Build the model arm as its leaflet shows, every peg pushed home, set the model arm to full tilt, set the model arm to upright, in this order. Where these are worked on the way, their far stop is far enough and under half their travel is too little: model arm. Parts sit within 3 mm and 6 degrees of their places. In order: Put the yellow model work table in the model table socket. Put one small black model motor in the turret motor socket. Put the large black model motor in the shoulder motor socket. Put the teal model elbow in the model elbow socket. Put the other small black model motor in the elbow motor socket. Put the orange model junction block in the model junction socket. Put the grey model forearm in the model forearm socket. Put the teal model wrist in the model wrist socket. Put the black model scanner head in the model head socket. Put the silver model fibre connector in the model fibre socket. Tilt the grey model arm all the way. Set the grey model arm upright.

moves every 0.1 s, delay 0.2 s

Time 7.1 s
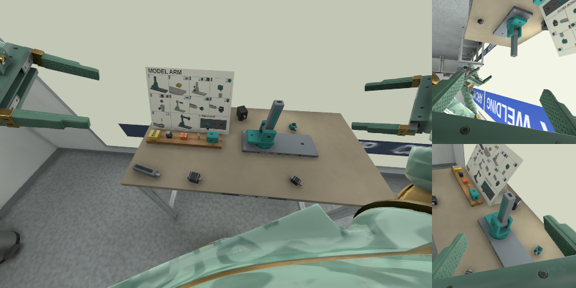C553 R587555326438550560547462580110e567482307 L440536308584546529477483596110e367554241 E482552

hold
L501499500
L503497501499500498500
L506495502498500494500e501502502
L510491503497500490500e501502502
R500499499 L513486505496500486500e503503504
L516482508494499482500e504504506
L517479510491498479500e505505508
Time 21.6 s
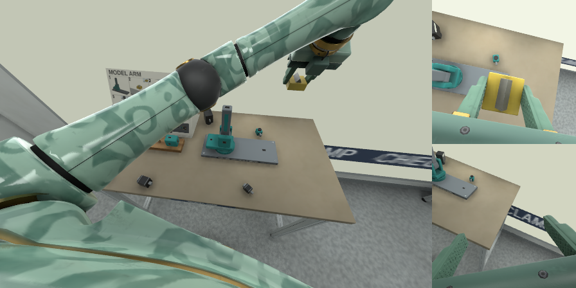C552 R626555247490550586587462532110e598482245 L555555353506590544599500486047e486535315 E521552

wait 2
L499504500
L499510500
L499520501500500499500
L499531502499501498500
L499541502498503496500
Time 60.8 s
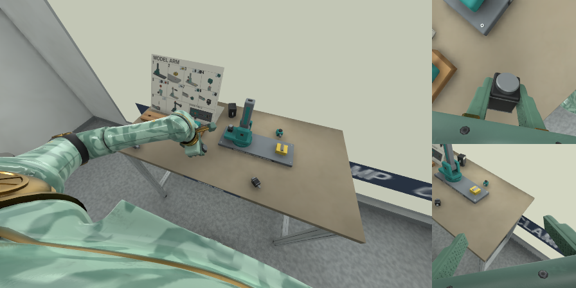C552 R626555246491550586587462532110e598482245 L481624341522593528507527404033e398575307 E521552

L512498499504517504500
L512499498504517504500
L512498499505517505500
L512498499505517505500
L512499499504517505500
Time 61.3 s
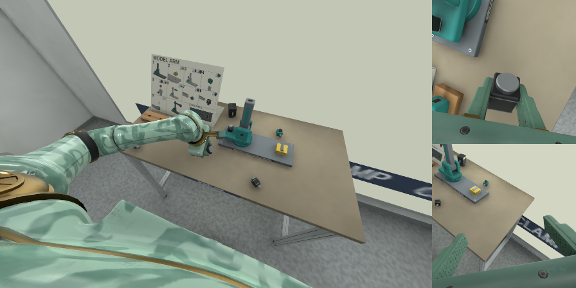C552 R626555246491550586587462532110e598482245 L488623340523593528472533410033e403576309 E521552

L511499499504517505500
L512498498505518505500
L512498499505517505500
L511499499505517505500
L511498500505517505500
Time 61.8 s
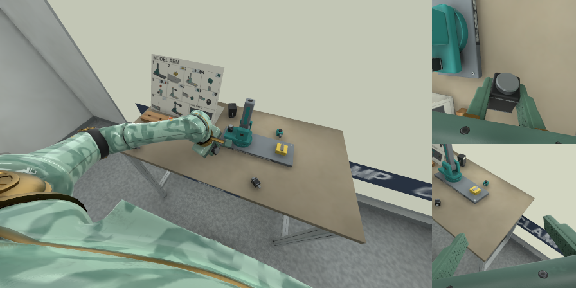C552 R626555246491550586587462532110e598482245 L494623339523593528441536428033e409576313 E521552

L512498500506516506500
L511499499506516506500
L511499500505516506500
L511499500505516507500
L512498500506517507500
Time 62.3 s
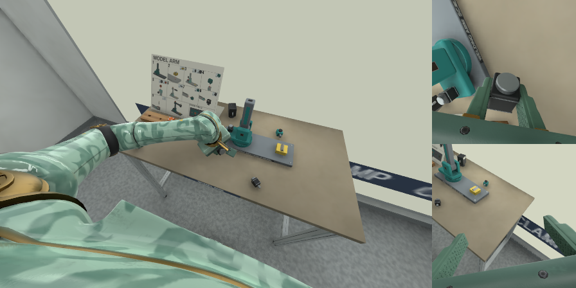C552 R626555246491550586587462532110e598482245 L501622339522593530418534454033e416576315 E521552

L511499500506516506500
L511499501506516506500
L511499502506516507500
L512498502506516507500
L511498502506516507500
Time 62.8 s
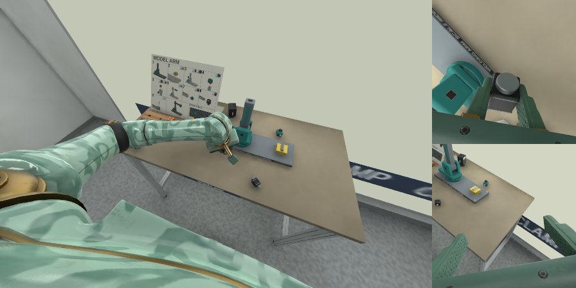C552 R626555246491550586587462532110e598482245 L507622340520592533404526486033e423575318 E521552

L511499502506516508500
L511500503506515508500
L512500503506515508500
L513500505506515507500
L514500508505514507500
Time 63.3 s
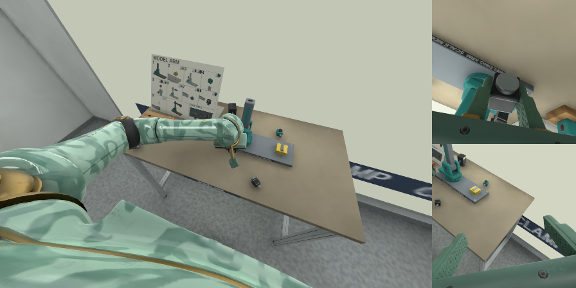C552 R626555246491550586587462532110e598482245 L513622341517591538402511518033e430574320 E521552

L511501508503510505500
L507501507502505502500
L503500504
hold
L499499500500500500500
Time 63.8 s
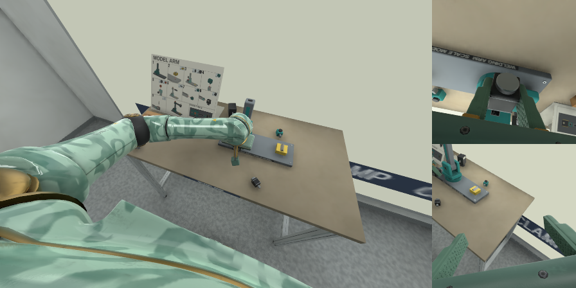C552 R626556246491550586587462532110e598482245 L519622345516590541407500536033e437572322 E521552

hold
L500499500
L502498504
L504497508
L504497508501501501500
L503498507
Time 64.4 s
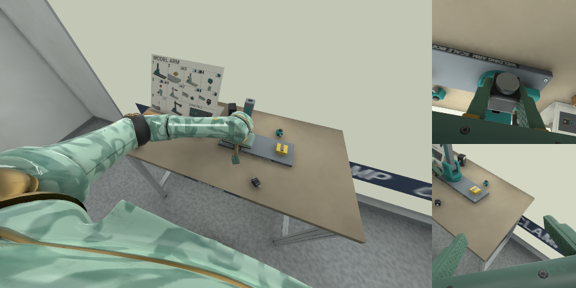C552 R626555246491550586587462532110e598482245 L520622347516590541407500536033e438572322 E521552

L503499505
L502499504
L501499503
L501500503
L501500503
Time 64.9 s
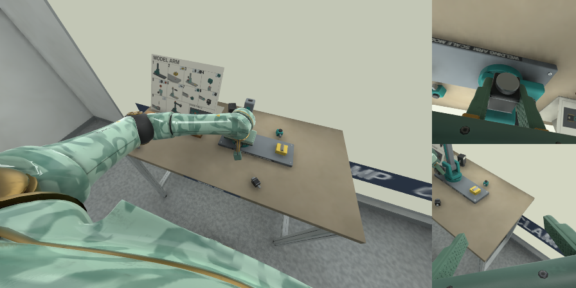C552 R626555246491550586587462532110e598482245 L521621350516590541407499537033e440571322 E521552

hold
L500499501
hold
hold
hold
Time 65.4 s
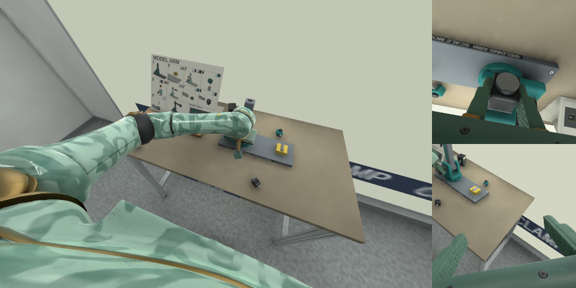C552 R626555246491550586587462532110e598482245 L522622351516590541407499537033e440571322 E521552

hold
hold
L499498499
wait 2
L501499502500500500504
L501499505
L502499506
L502499506
L502499506
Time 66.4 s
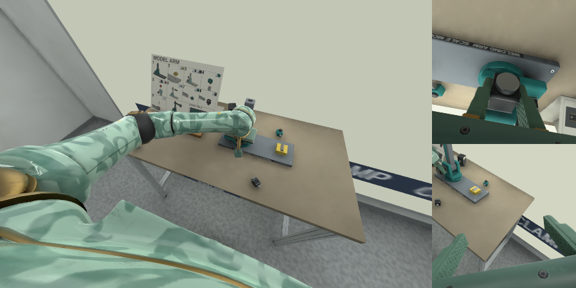C552 R626555246491550586587462532110e598482245 L522622352516590541407499537033e441571323 E521552

L503499508
L503499510
L503499510
hold
hold
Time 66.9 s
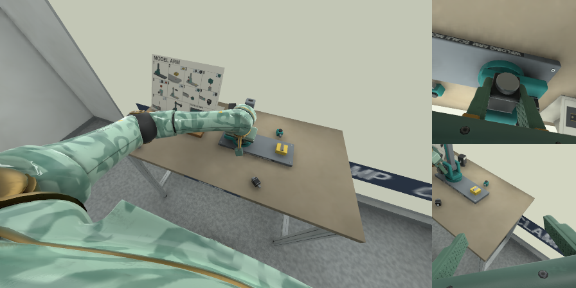C552 R626555246491550586587462532110e599482246 L523622354515590540407499537033e442570324 E521552

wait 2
L501499506
L500499502
L500499500
L499499499
L499499498
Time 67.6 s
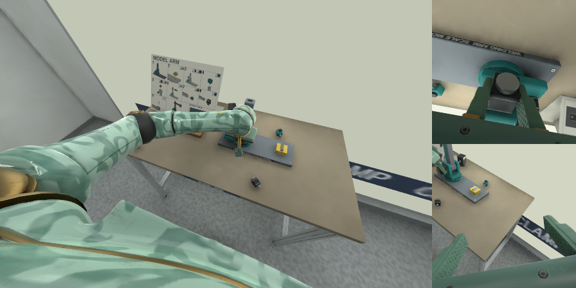C552 R626556246491550586587462532110e598482245 L522622353515590541407499537033e441570323 E521552

L498499497
hold
hold
hold
L498499497501500500525
hold
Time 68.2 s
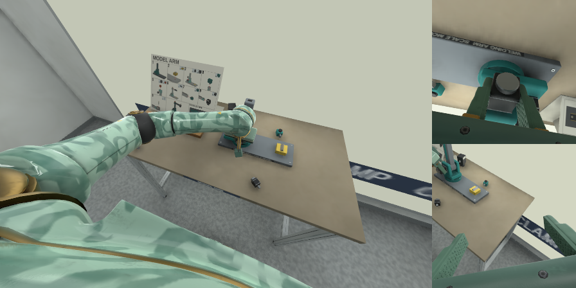C552 R626556246491550586587462532110e598482244 L522622352515590541407499537033e441571322 E521552

hold
hold
hold
hold
hold
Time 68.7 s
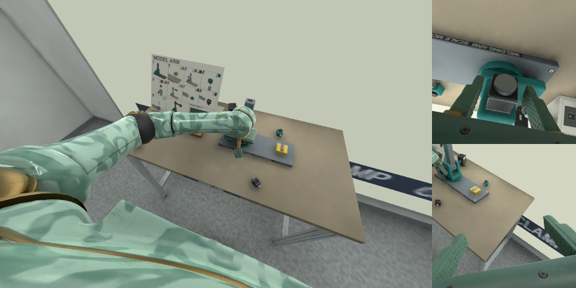C552 R626555246491550586587462532110e598482245 L522622352515590541407499537058e441571323 E521552

L499495497
L498490495e498500500
L497483492
L494478491
L484474495499500499500
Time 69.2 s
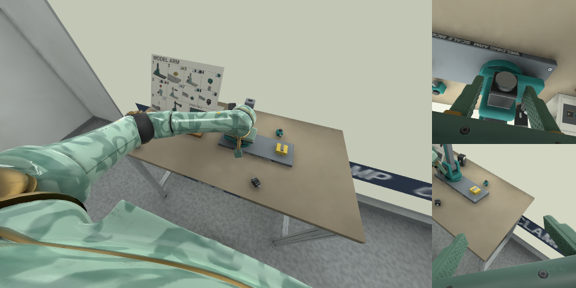C552 R626556246491550586587462532110e598482245 L521619350515590541407499537058e440571323 E521552

L473474502499501499508
L462482514499501499500
L455490523499501498511
L454496529
L454500531500500500504
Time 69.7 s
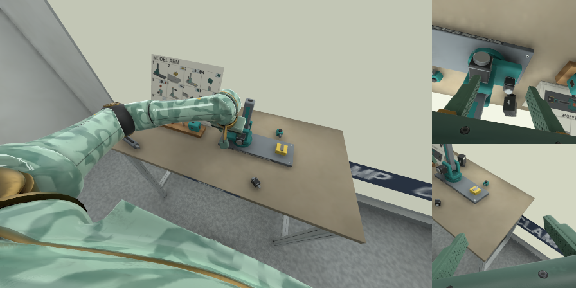C552 R626556246490550586587462532110e598482245 L508607353518590540407501538077e428565325 E521552

L454503531501499502500
L454504532
L454507532500499501500
L457510531
L463513528
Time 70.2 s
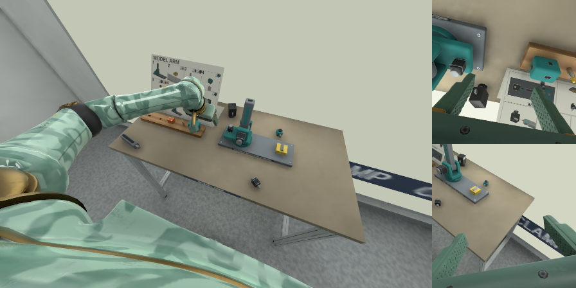C552 R626556246491550586587462532110e598482245 L482608370517590541407501537081e408561320 E521552

L472515523
L484514515
L493510507
L498505502
hold
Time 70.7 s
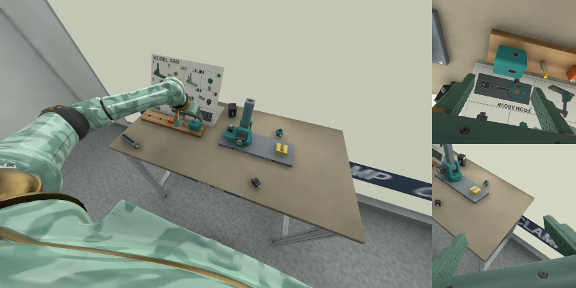C552 R626555246491550586587462532110e598482245 L467616382517590540407501537081e400561316 E521552

hold
hold
L500504500
L500510501
L501520502
L501529503
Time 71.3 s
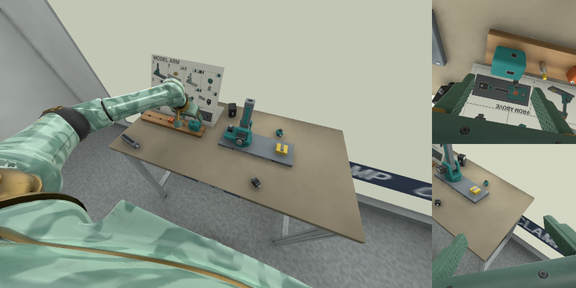C552 R626555246491550586587462532110e598482245 L467617382516590541407500537081e400562316 E521552

L502529504500500501500
L502524504
L501517504
L501513503
L501508502
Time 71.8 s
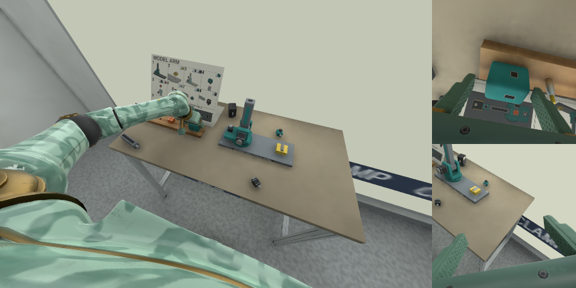C552 R626555246491550586587462532110e598482245 L468631384515590540407500537081e405568316 E521552

L501505502
L500502501
hold
hold
hold
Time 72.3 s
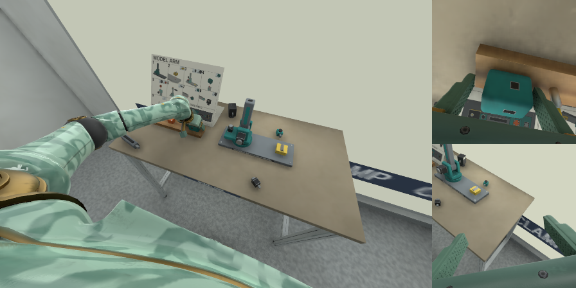C552 R626555246491550586587462532110e598482245 L468636386516590540407500537081e407570316 E521552

L500499500500500500496
hold
L500499500500500500496
L500500500500500500496
L500500499500500500496
L500500499500500500496
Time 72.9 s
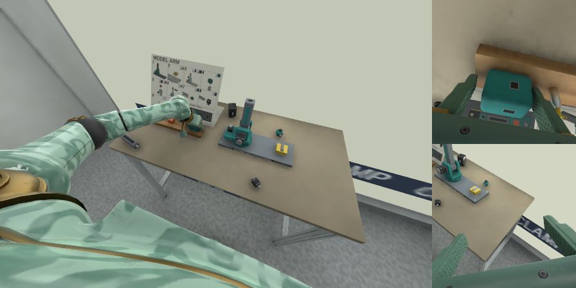C552 R626555246491550586587462532110e598482245 L468636386516590540407500537075e407570316 E521552

L499499500500500500496
L500499500500500500496
L500499500500500500496
hold
L500500500500500500496
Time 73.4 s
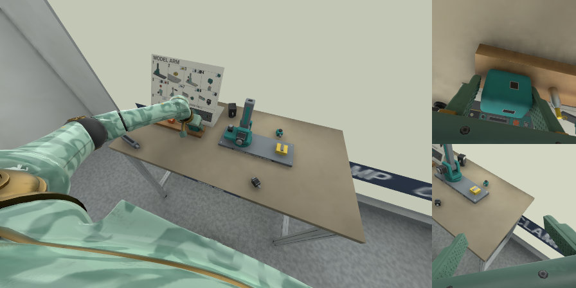C552 R626555246491550586587462532110e598482245 L468636386515590540407500537065e407570316 E521552

hold
L500500499500500500496
hold
L501500499500500499496
hold
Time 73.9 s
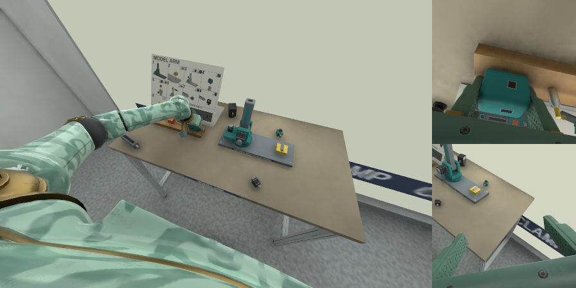C552 R626555246491550586587462532110e598482245 L468636386515590540407499537057e407570316 E521552

hold
L501500499500500500500
hold
hold
L501497499
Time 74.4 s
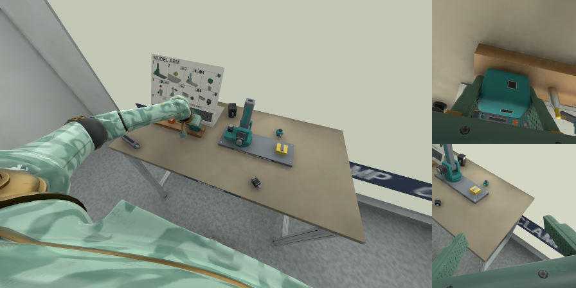C552 R626555246491550586587462532110e598482245 L468636386515590541407499536057e407570316 E521552

L501493499
L501487499
L501482499
L502477497
L504471495
L508465488
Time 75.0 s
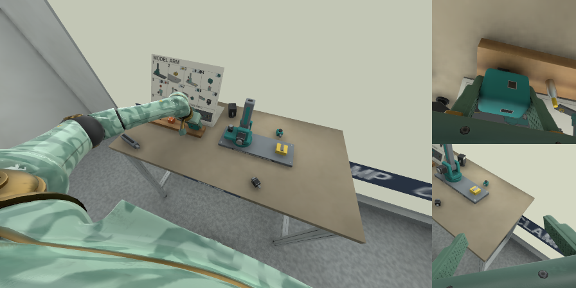C552 R626555246491550586587462532110e598482245 L468631386515590541407499536057e406568316 E521552

L513461481500500501500
L517460475
L521463471500500500500
L524465469
L526467468499500499500
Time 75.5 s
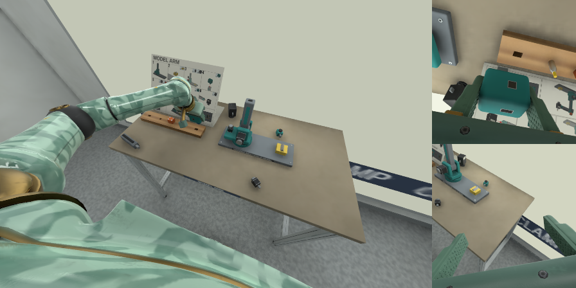C552 R626555246491550586587462532110e598482245 L474612378515590541407499536057e403561318 E521552

L530466470499501499500
L532466474499501498500
L534465479498501498500
L536464483
L537464488
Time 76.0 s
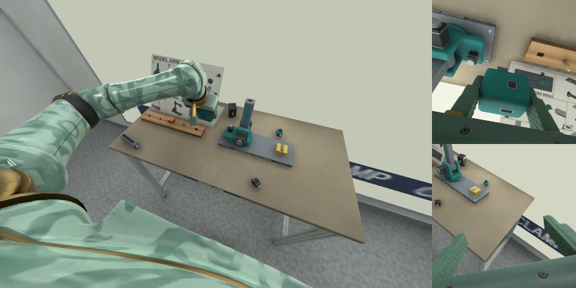C552 R626555246491550586587462532110e598482245 L489593362518589541407502537057e409555323 E521552

L539465492500500501500
L540466497
L541469500501499501500
L538480504501499501500
L533491507
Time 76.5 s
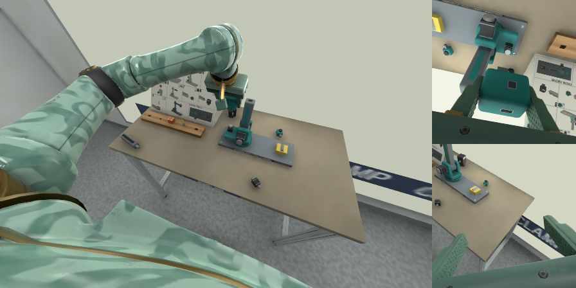C552 R626556246491550586587462532110e598482245 L510574357518590540407502538057e430543331 E521552

L520500507
L507505504
L501505502
hold
hold
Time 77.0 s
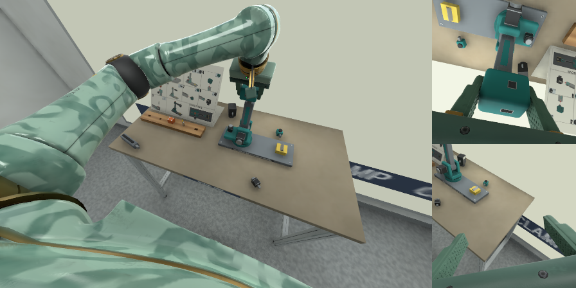C552 R626556246491550586587462532110e598482245 L524570359516590540407500537057e445539331 E521552

hold
L501500506500500501504
L503500513
L506501518500499500500
L507503519500499500500
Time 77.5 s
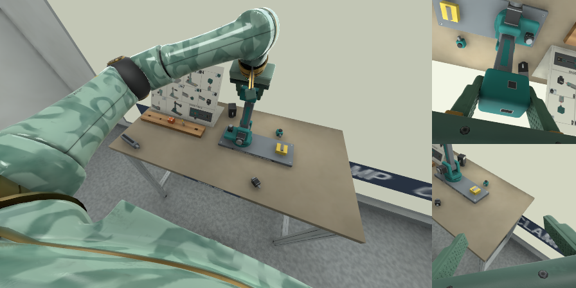C552 R626555246491550586587462532110e598482245 L524571361516590540407500537057e446540331 E521552

L505504514
L502504508500500500500
L500504503
L500504500
L500504499
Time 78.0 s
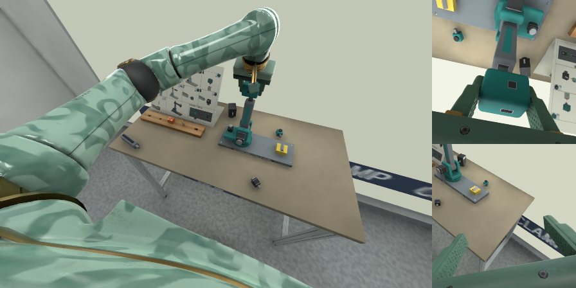C552 R626556246491550586587462532110e598482245 L527572369515591540407500536057e450541330 E521552

L500503499
L499503500
L499503500
hold
hold
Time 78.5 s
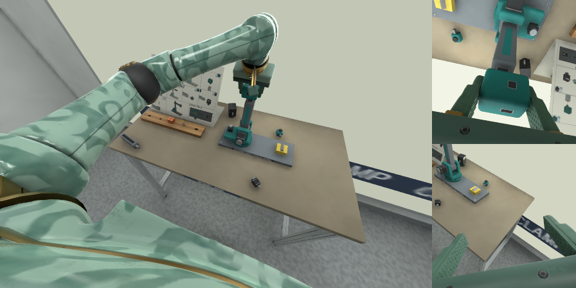C552 R626555246491550586587462532110e598482245 L527575369515591540407500536057e450542330 E521552

L500499499
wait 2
L499502500
L499505500
L499506500
L499505500
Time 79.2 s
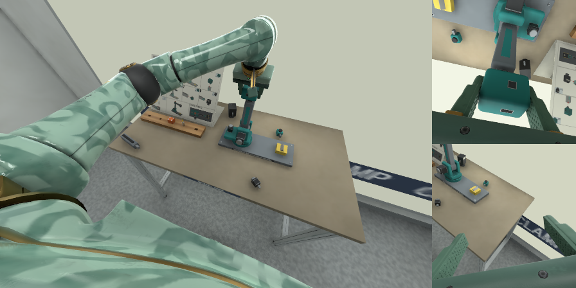C552 R626556246491550586587462532110e598482245 L527576369515591540407500536057e450543330 E521552

L499506500
L499506500
L499507500
L499510500
L499511500
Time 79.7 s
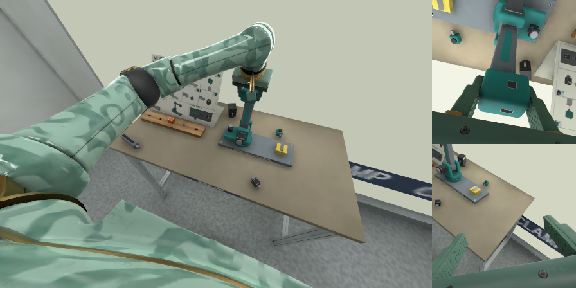C552 R626556246491550586587462532110e598482245 L527578369516590540407500536057e450545331 E521552

L499513500
hold
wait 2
L499507500
L499502500
L499500500
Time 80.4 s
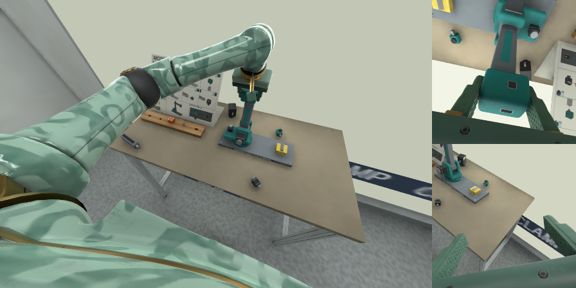C552 R626556246491550586587462532110e598482245 L527578369516590541407500536057e450545331 E521552

L499498500
L499497500
L499496500
hold
hold
L499496500499500501524
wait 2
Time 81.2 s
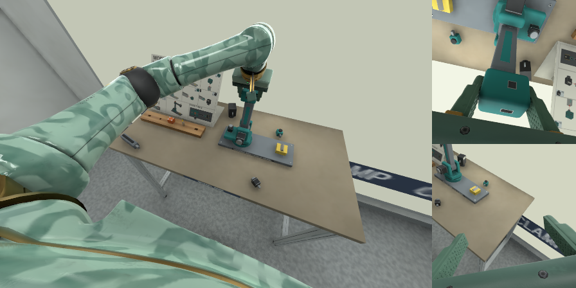C552 R626555246491550586587462532110e598482245 L527578369515590540407500536057e449545330 E521552

hold
L500500500500500500500
hold
hold
L499496497
L498491495
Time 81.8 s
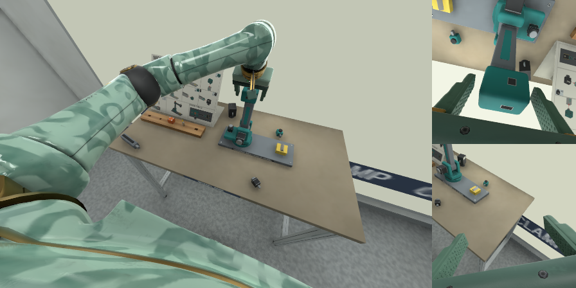C552 R626555246491550586587462532110e598482245 L527577369515591540407499536081e450544330 E521552

L497483492
L496478489
L495474486499499500500
L495475481497497499500
L498490473493494496500
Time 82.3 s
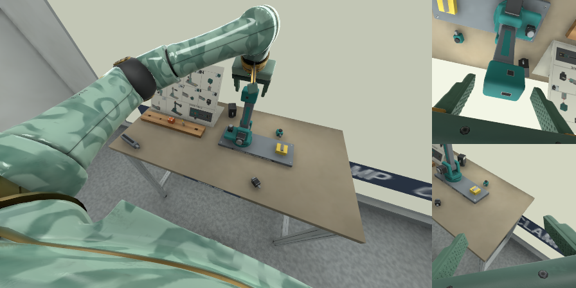C552 R626555246491550586587462532110e598482245 L525570365515591540407500536081e449540331 E521552

L501509466489491494494
L503524466488489492500e494515500
L505533470489488491494
L506539473490487490500
L506541475492486491494
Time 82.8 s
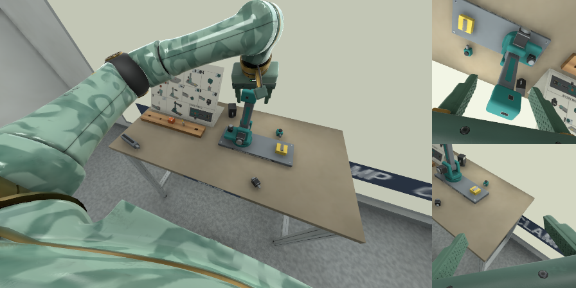C552 R626556246491550586587462532110e598482245 L526572350520594528403514520068e445538331 E521552

L504543477491486493500
L503542479489487495494
L503538481488488498500
L502534483486489500494
L501530484485491502500
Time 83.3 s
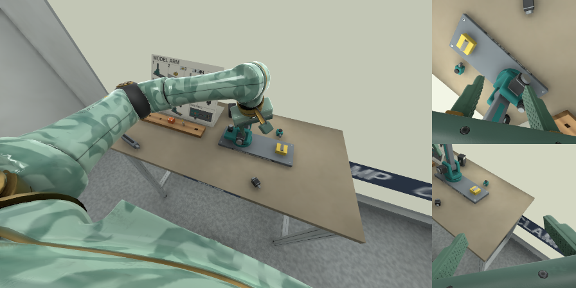C552 R626556246491550586587462532110e598482245 L528594337526595517404528491057e442553329 E521552

L501527485484492503500
L502525485484492503500
L501524486484493503500
L501523486484493504500
L502524485484493504497
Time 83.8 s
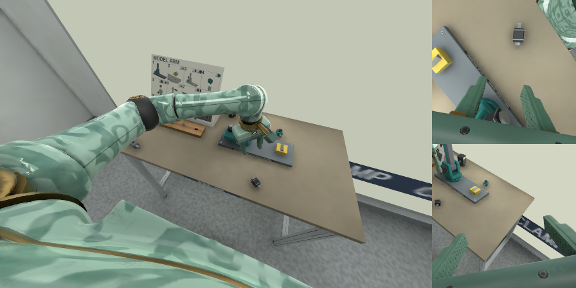C552 R626556246491550586587462532110e598482245 L529610329520598493407517468051e446561327 E521552

L504525485486493504500
L504525485489494503500
L503518489494496502500
L502511494498498501500
L501505497500499500500
